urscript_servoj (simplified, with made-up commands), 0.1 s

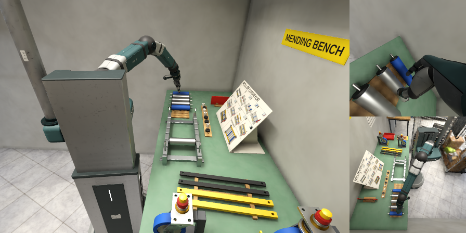R joints 34 66 62 18 -32, 662 -414 88, -15 -28 -95, 98 -15 -11, 27, tips 15 18 124, 15 76 126, 6 43 74. Torso joints 750. Base. Camera -685 -222 654, 85 -10 -52, -10 -99 2
servoj([0.5948, 1.1476, 1.0795, 0.3128, -0.5607])
rq_move(183)
set_thumb([0.015, 0.018, 0.124])
set_index([0.015, 0.076, 0.126])
set_middle([0.006, 0.043, 0.074])
set_torso([0.750])
set_base([0.000, 0.000, 0.0000])

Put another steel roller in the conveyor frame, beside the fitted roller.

servoj([0.5974, 1.1569, 1.1123, 0.2374, -0.5684])
set_base([0.000, 0.000, -0.0006])
